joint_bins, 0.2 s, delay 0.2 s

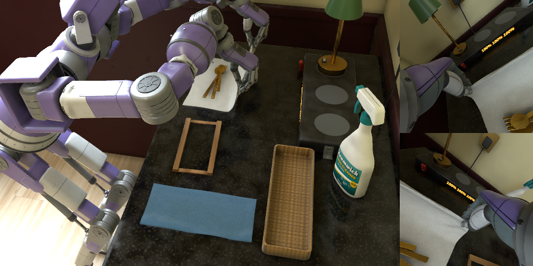R joints 136 9 -81 92 -116 93 -101, 555 85 91, 1 0 -100, 100 3 1, 0, tips 15 39 124, 22 50 126, 6 49 124, -12 47 122. L joints 112 67 -51 108 71 -88 36, 550 318 89, 0 0 -100, -100 -3 0, 0, tips 16 -38 125, 22 -50 126, 6 -46 125, -12 -47 121. Torso joints 296. Base. Camera 710 -1048 909, -18 73 -66, 97 24 0

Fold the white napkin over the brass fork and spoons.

147 130 125 141 148 130 142 0 128 128 128 128 128 128 128 128 128 128 128 128 136 137 136 142 142 115 134 0 128 128 128 128 128 128 128 128 128 128 128 128 128 128 128 128
